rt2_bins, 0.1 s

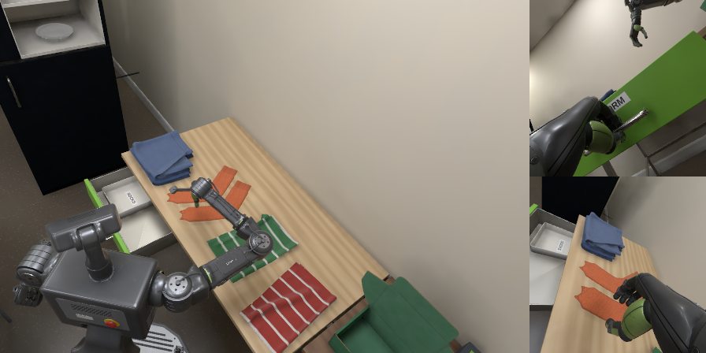R 504 -148 1009, 0 0 -100, 96 29 0, 37, tips 15 21 124, 21 73 125, 4 72 125, -12 73 121, -28 75 109. L 450 302 707, 59 -57 -57, -40 41 -82, 0, tips 15 -40 124, 21 -54 125, 4 -53 125, -12 -57 122, -28 -55 109. Base. Camera -447 -412 2217, 70 0 -72, 14 -98 14

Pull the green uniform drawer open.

0 128 128 128 128 128 128 158 128 128 128 128 128 128 128 128 128 128 128 128 128 128 128 123 133 128 128 128 128 255 128 128 128 128 128 128 128 128 128 128 128 128 128 128 128 128 128 128
